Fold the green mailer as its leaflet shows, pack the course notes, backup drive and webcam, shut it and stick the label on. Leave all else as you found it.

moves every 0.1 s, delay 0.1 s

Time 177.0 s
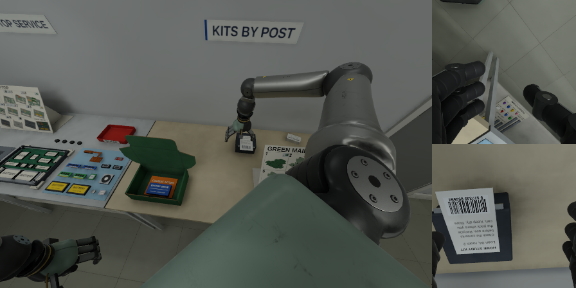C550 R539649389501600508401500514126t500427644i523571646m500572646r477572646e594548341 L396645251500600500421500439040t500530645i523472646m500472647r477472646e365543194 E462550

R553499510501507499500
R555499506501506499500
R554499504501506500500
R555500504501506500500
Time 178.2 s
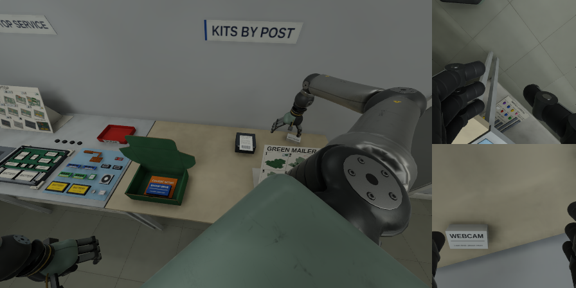C550 R613650400504600509409500542126t500427644i523571646m500572646r477572646e612554323 L396645252500600500421500439040t500530645i523472646m500472647r477472646e364543194 E462550

R551499504501506499500
R531498502
hold
R500498499
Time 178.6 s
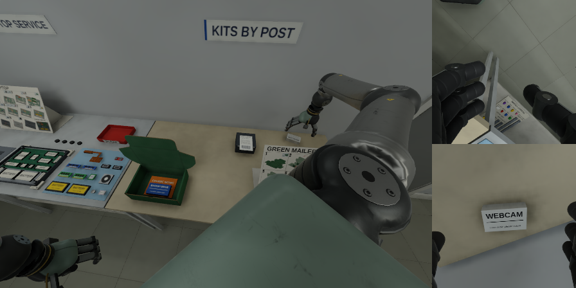C550 R627650401505599509412500547126t500427644i523571646m500572646r477572646e611554325 L396645252500600500421500439040t500530645i523472646m500472647r477472646e364543194 E462550

hold
R500501500t500503500i500497500m500498500r500497500
R504514508504500498500t500506500i500494500m500494500r500494500
R509527517507500496500i500494500m500491500
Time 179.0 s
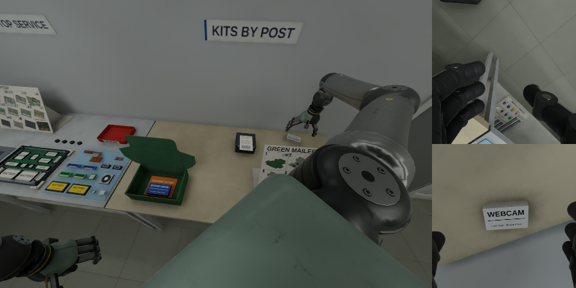C550 R628652403506599512412500547122t500430645i523568646m500569647r477569646e610554326 L396645252500600500421500439040t500530645i523472646m500472647r477472646e364543194 E462550

R511532520508500496500t500504500i500494500m500495500r500495500
R510534520508500496500t500503500i500495500m500495500r500495500
R507536514507500497500i500496500m500497500r500495500
R504537507t500503500
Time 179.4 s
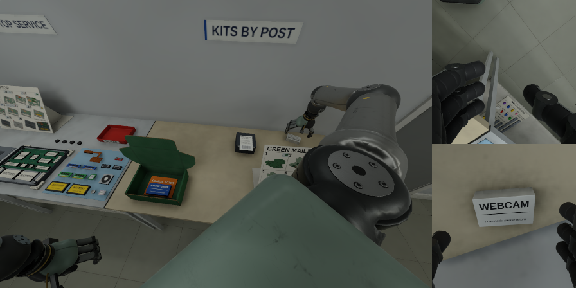C550 R632668411512597521412500547110t500434645i523562646m500562647r477562646e603558333 L396645252500600500421500439040t500530645i523472646m500472647r477472646e364543194 E462550

R502529501502500499500t500503500
R500519499t500502501i500498500m500498500r500498500
R500508498t500500501i500499500m500499500r500499500
Rt500501500r500500501
